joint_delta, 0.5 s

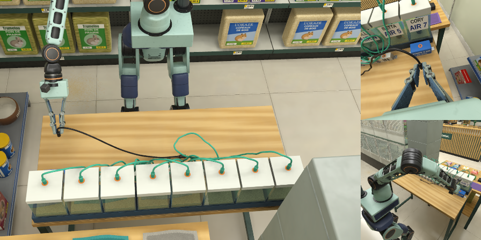R joints 85 49 45 103 15 14 -77, 518 -391 940, 67 0 -74, 4 -100 4, 12. Torso joints 373. Camera 1407 -89 2280, -56 10 -82, 9 99 6

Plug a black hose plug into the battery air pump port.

R342572440326513520578488
